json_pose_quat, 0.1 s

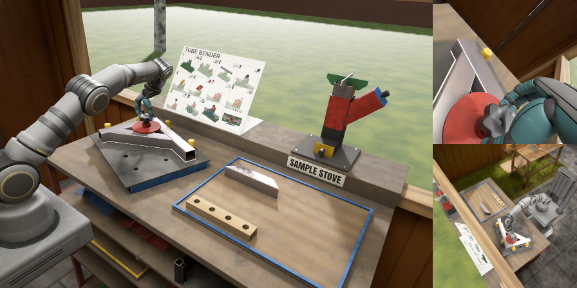R 579 119 124, 0 -10 -99, 0 99 -10, 46, tips 13 10 105, 18 69 105, 3 68 106. Base. Camera -133 -716 604, 72 50 -48, 59 -81 4
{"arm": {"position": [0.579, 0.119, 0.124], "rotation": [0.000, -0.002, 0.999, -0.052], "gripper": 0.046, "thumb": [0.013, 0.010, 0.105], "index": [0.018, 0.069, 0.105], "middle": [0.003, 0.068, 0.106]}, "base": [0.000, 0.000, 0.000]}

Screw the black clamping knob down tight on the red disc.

{"arm": {"position": [0.578, 0.119, 0.124], "rotation": [0.000, -0.004, 0.999, -0.053], "gripper": 0.029, "thumb": [0.013, 0.020, 0.103], "index": [0.018, 0.062, 0.104], "middle": [0.004, 0.065, 0.104]}}
